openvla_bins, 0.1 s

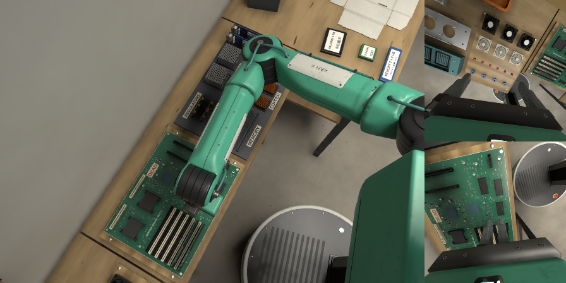R -32 163 917, 1 34 94, 88 45 -17, 11. L -169 449 642, 1 35 94, 27 -90 33, 110. Base. Camera 981, 0 -35 -94

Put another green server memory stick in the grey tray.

121 144 123 128 128 128 26 128 128 128 128 128 128 255 128 128 128
